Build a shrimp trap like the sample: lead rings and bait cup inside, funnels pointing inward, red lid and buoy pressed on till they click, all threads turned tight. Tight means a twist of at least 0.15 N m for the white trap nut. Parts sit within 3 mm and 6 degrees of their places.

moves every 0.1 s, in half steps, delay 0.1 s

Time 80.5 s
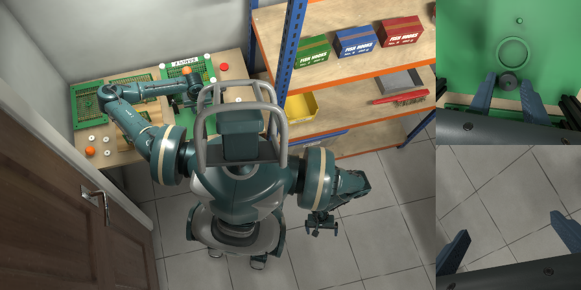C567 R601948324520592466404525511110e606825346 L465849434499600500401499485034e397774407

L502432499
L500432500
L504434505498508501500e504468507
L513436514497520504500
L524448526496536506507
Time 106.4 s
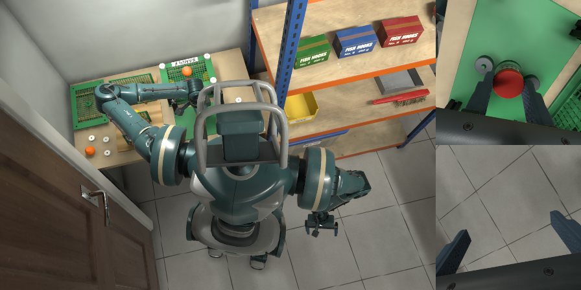C567 R601948324520592466404525511110e606825346 L467847425500600500460500592039e397773407

hold
hold
hold
L498502501
L500506500500500500511
L500506500
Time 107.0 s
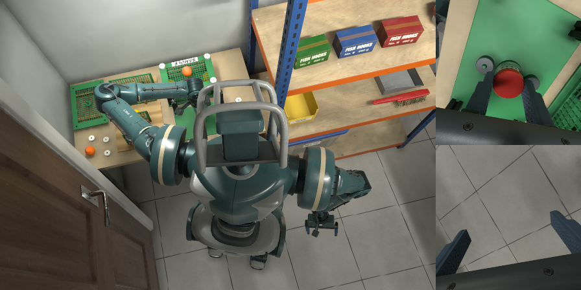C567 R601948324520592466404525511110e606825346 L467847425500600500460500592039e397773407

hold
hold
L500498500500500500474
L500484500
L500468500
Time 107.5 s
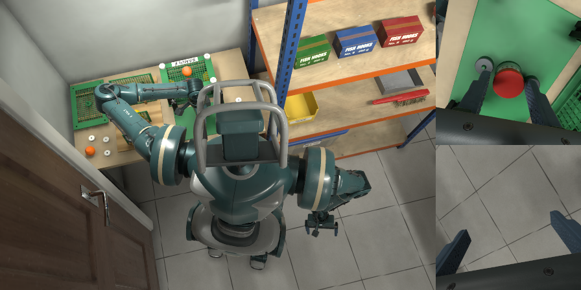C567 R601948324520592466404525511110e606825346 L467846425500600500460500592041e396773407

L500464500
L500468500
L500480500
hold
hold
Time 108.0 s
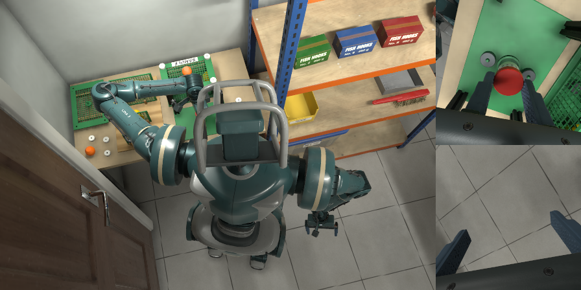C567 R601948324520592466404525511110e606825346 L467839425500600500460500592039e396770406

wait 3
B499499501
B500498503
B500496505
B500495507
B500493508
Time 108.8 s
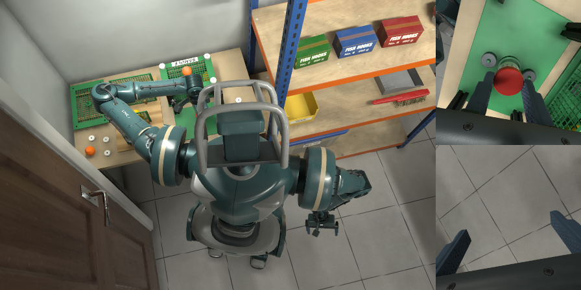C567 R602948325521592467404525510110e607825347 L467839424500600500459500591039e396770404

B501492509
B501491511
B501491512
B501490513
B501490513
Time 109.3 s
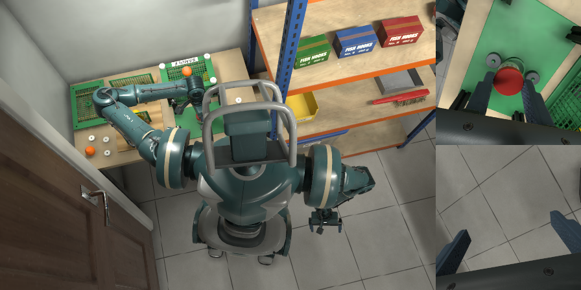C567 R606948329522592468403525506110e611825351 L468839422500600500456500590039e398770399

B500490513
B500490512
B501490512
B501491511
B501492510
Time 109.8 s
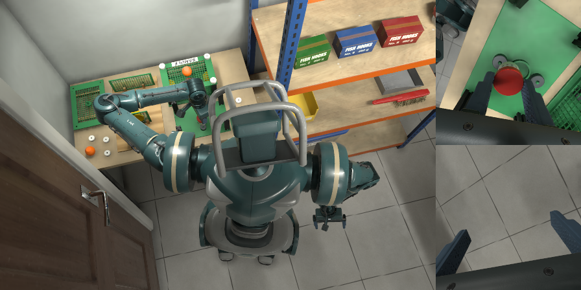C567 R612948333523592469403525501110e615825355 L469839420500600500452500587039e400770394

B500494508
B500495507
B500496505
B500497503
hold
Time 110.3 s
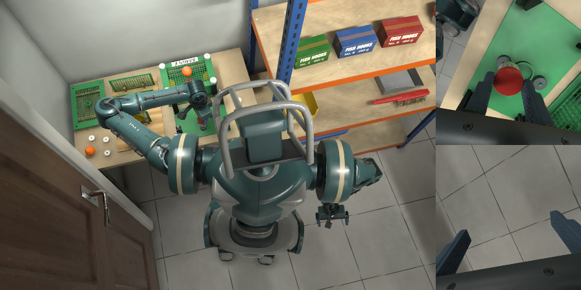C567 R615948335524592469403525499110e617825357 L469839418500600500449500586039e401770391

B500499501
B501498503
B501496505
B500495507
B500493508
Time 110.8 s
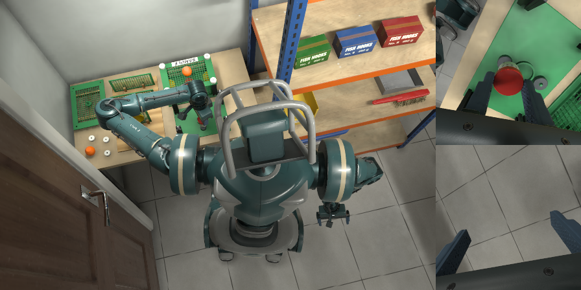C567 R616948337525592469403525498110e618825359 L470839418500600500448500586039e402770390

B500492510
B501491511
B501491512
B501490512
B501490513
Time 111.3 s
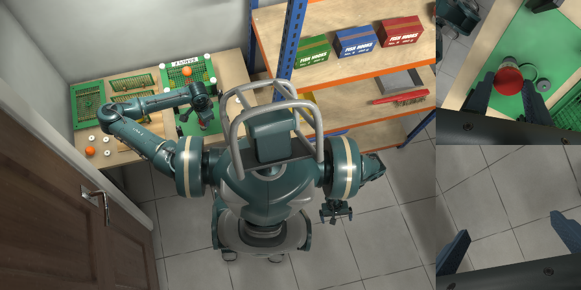C567 R620948340526592470403525494110e621825363 L471839416500600500445500583039e404770385

B501490513
B500490513
B500490512
B501491511
B501492509
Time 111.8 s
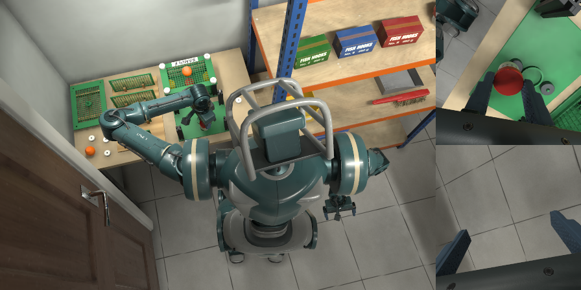C567 R625948345527592472404525489110e625825368 L472839414500600500441500581039e407770380

B500494508
B500495507
B500496505
hold
B500499501
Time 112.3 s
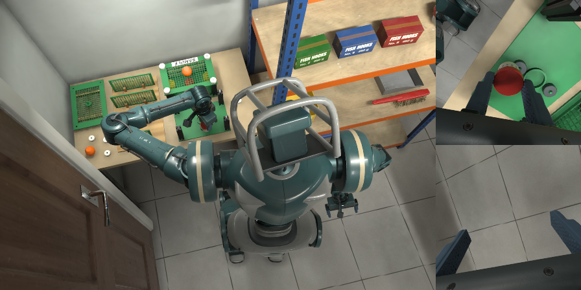C567 R627948348528592472404525487110e627825370 L473839412500600500439500579039e408770377

B500499502
B500497503
B501496505
B501494507
B501493509
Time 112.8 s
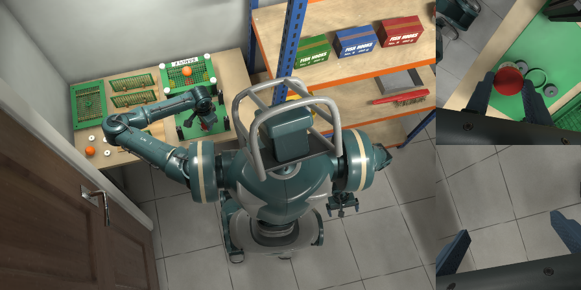C567 R628948349528592473404525486110e628825372 L473839412500600500438500579039e409770376

B500492510
B500491511
B500491512
B501490512
B501490513
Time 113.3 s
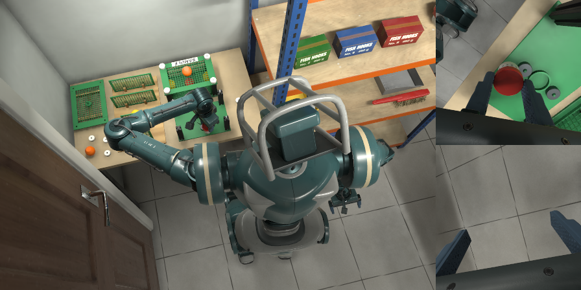C567 R632948354529592474405525482110e631825376 L474839410500600500435500576039e412770371

B501490513
B501490512
B501490512
B500491511
B500492510
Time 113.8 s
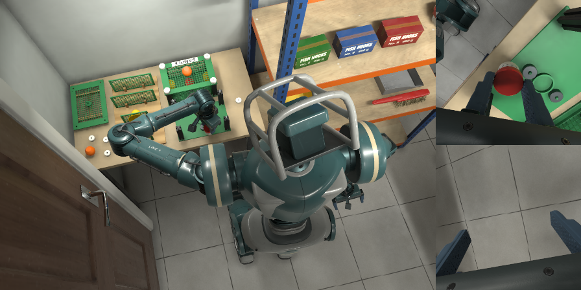C567 R636948360530592475406525478110e634825382 L476839408500600500431500573039e416770366

B500494508
B501495506
B501496505
hold
hold
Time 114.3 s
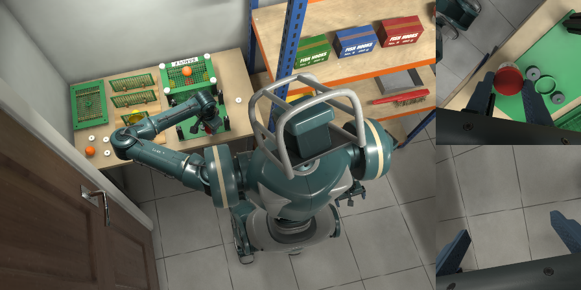C567 R638948363531592476406525475110e635825384 L477839407500600500430500571039e417770364

B500498502
B500495506
B500493509
B500492511
B501491511
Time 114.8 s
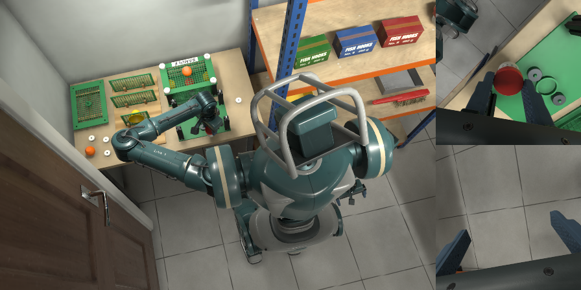C567 R640948365531592477407525473110e636825387 L478839406500600500428500570039e419770361

B501492509
B500495505
hold
hold
hold
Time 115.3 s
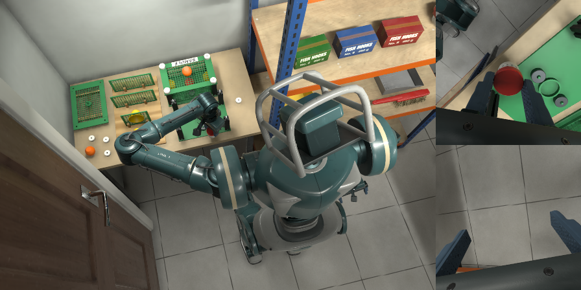C567 R642948367532592477408525471110e637825389 L479839405500600500427500568039e421770360

hold
hold
L480494510500504500500
L459488520500510500500
L432480533500516500500
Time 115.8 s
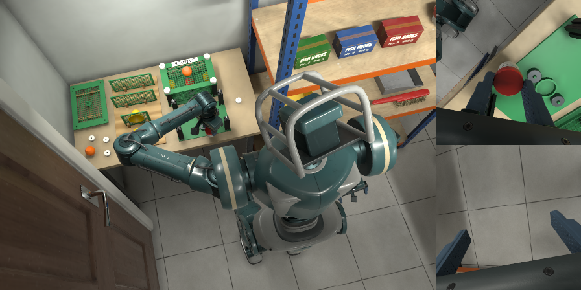C567 R642948367532592477408525471110e637825389 L474838407500600500429500571039e420769358

L413474545500520500500
L402470550500522500500
L398470550500522500500
L398470550501522502500
L399470552501522502500
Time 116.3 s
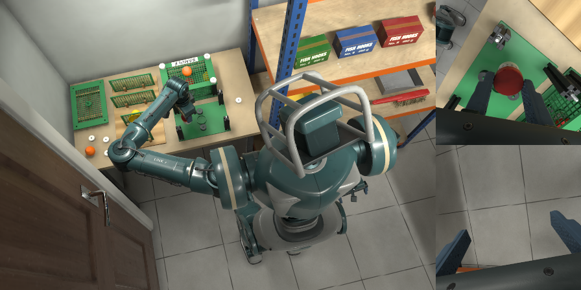C567 R642948367532592477408525471110e637825389 L448831420500600499444501583039e418766353

L400470551501524502500e503484516
L399470552501524502500
L399468552501524502500
L400470551500524500500
L400470551501524502500
